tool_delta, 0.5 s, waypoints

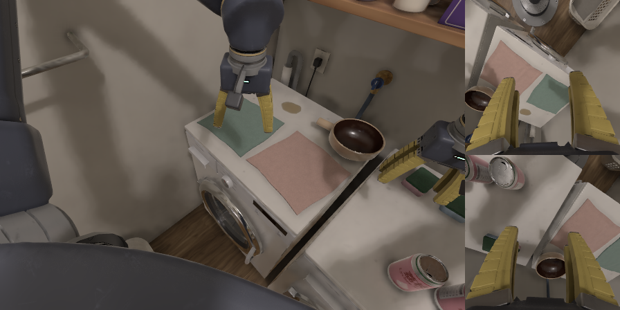R 387 405 234, 0 100 0, -88 0 48, 85. L 26 345 364, 0 100 0, -99 0 14, 91. Head 21 52. Camera 628, 0 79 62, 100 0 0

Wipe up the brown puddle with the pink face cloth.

R512558550500501517453 L469485569501500417446
